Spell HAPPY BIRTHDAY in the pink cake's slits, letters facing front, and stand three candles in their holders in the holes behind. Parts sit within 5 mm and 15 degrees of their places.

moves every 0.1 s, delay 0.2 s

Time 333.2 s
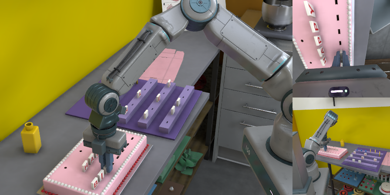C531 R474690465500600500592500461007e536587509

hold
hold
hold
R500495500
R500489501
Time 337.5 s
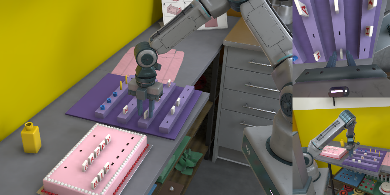C531 R501693542500600500592500462030e574585546

hold
R500500500500500500497
R500497500
R500493500
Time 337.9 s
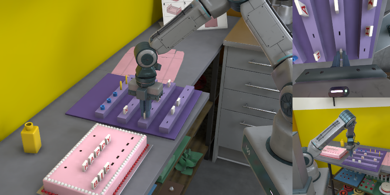C531 R501693542500600500592500462007e574585546

R500484499500499500500
R500474499
R498467495500491500500
R496466488500477500500
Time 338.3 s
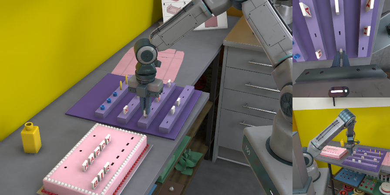C531 R501689542500600500593500463007e575583545

R493471480500467500500
R491478475500463500500
R490485472500463500500
R489490471500463499500
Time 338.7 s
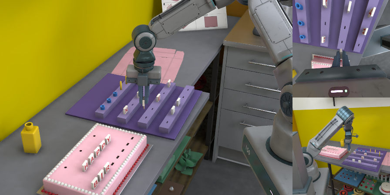C531 R499676536499600500600501495007e578579543

R490494472500463499500
R490497472499463500500
R491498473499464500500
R491498474500464500500
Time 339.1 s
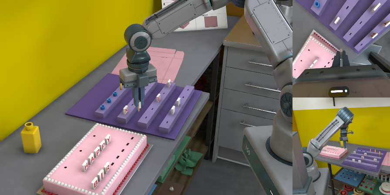C531 R495672525500600500588500547007e575580543

R490499474500463500500
R491499474500463500500
R491499474500463500500
R491499474500463500500
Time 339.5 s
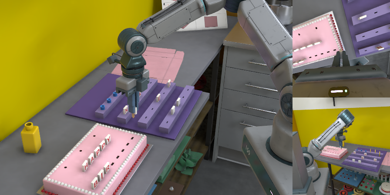C531 R491671514500600500553500585007e570584543

R490499474500464500500e484515500
R491499474500464500500
R491499473499463500500
R490498473499463500500
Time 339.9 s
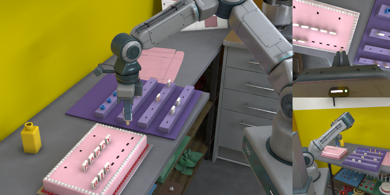C531 R488671504500600500510500599007e564589543

R490499473500463500500
R490499471500463500500
R490499470500463500500
R489499469500464500500
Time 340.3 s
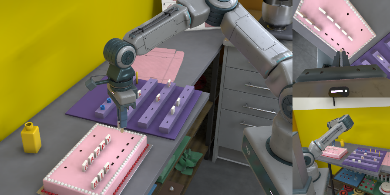C531 R484671492500600500453500588007e556594541

R489500469500466500500e478514488
R490501471500470501500e479514488
R492504477500478501500
R494505482500487500500
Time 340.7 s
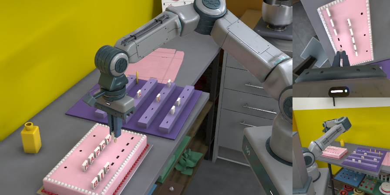C531 R479670479500600500416500554007e547599536

R496505488500494500500
R498504495
R500502499
R500501500
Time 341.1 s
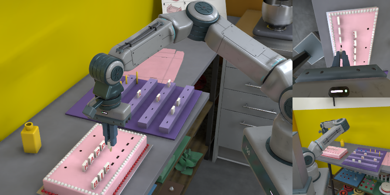C531 R477672472500600500408500539007e542603532

hold
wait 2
R501509501
R501519503
R501524502
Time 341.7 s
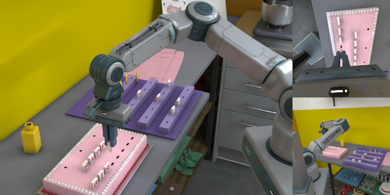C531 R477673472500600500408500539007e541603532

R500523501e497505499
R500519499500499500500e497499496
R500515500e498497496
R501514500
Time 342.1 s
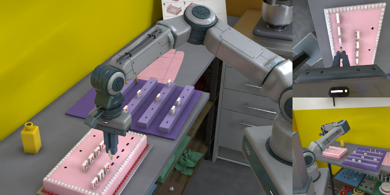C531 R477681473500600500408500539007e541606533

R501514500
R500514499
R499513499
R500507499
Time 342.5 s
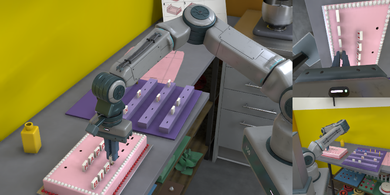C531 R477687473500600500408500539007e540606532

R500505499500500500504
hold
hold
hold
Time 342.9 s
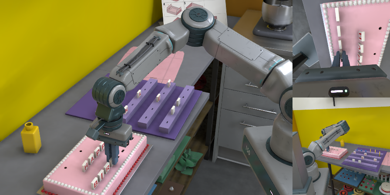C531 R477689473500600500408500539007e539607532

hold
R500502499499500500523
hold
hold
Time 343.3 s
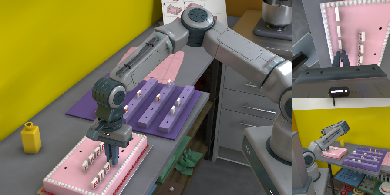C531 R477690473500600500408500539021e539607532

R500499500
R500497500
R500493500
R500485501
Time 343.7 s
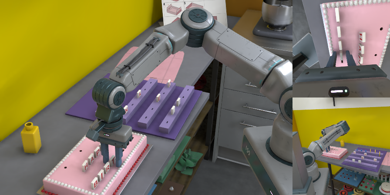C531 R477690473500600500408500539030e539608532

R501475503
R507473513
R518479528
R526489541
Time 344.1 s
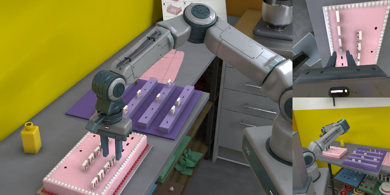C531 R478683474500600500408500539030e541605532

R529495546
R530500546
R530502546
R530502545500499499500e541501526
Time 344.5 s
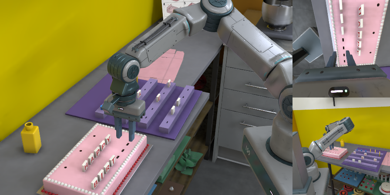C531 R488678490499600500408500539030e554599542

R529502545
R529503546
R529502546
R530502546
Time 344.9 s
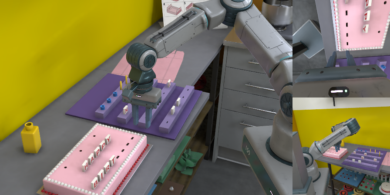C531 R500679509500600499407500538030e571599553

R529502546
R529503546e543505512
R529503546500499500500e543506510
R528504542e539506507
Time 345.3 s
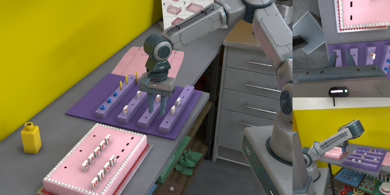C531 R512680528500600500407500538030e589598559

R524504537e532505504
R518506528e523505503
R512507519e514504502
R507507511e507504502
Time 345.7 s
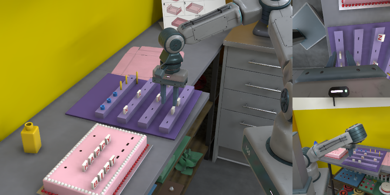C531 R522682545500600499407500537030e605601562

R503505505
hold
hold
hold
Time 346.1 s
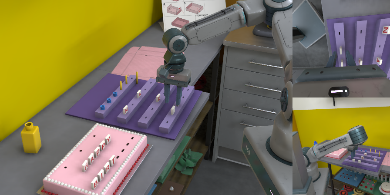C531 R525684549500600499407500537030e609603563

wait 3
R500505500
R501510499
R501515499
R500516499
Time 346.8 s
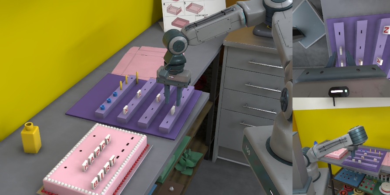C531 R525686549500600500407500537030e609603563

R500515500
R500512500e496498499
R500507500e495492497
R500503500e496490496
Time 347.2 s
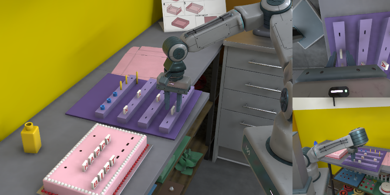C531 R525692549500600499407500537030e608606564

hold
hold
hold
R500500500
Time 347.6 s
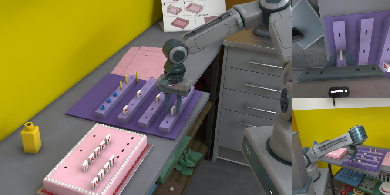C531 R525693549500600500407500537030e607603563

R500500500500500500476
hold
hold
hold
R500499500
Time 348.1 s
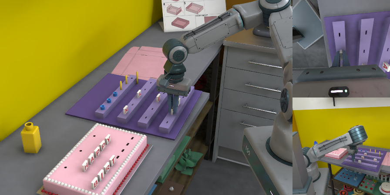C531 R525693549500600500407500537007e607603563

R500495500500500500497
R500489500500501500504
R500479499
R499470498500504500500
R495464492501516500500
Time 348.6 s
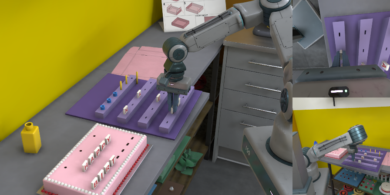C531 R525691549500600500407500537007e607602563

R490465485500529500500
R485472478500536500500
R482480474500537500500
R481487472500537500500
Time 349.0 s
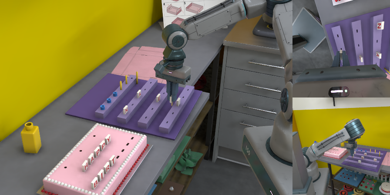C531 R523678546500600500417500556007e607592558

R482491472499537500500
R482495474499537500500
R483498474500537500500e475486485
R483499474500537500500
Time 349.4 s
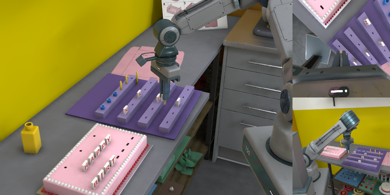C531 R516672535500600500457500590007e598582551

R483499474500538500500
R483498475500538500500
R483498475500537500500
R483499475500537500500
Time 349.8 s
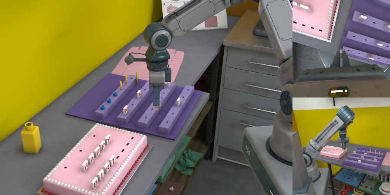C531 R509671524500600500509500600007e587576544

R483499475500537500500
R483499475500537500500
R483498475500538500500
R483499474500538500500
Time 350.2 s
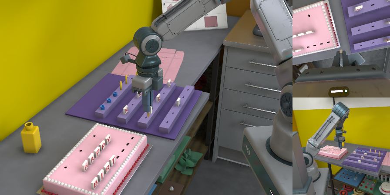C531 R502671514500600500558500582007e577571535

R483499474500537500500
R482499473500537501500
R481499472500537501500
R480499470500537500500
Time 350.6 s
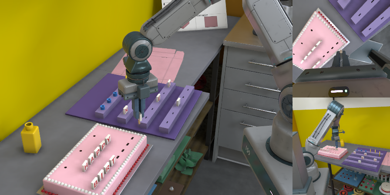C531 R495670503501600500591499541007e568568526

R480500470500537500500e478502479
R481500472501533500500e479506485
R483502475501527500500e481510492
R487504480500518501500e484511499
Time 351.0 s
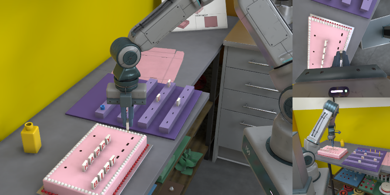C531 R487670491500600500599500489007e559568516

R491506486500510501500e488509500
R495505493e493506499
R498503497
hold
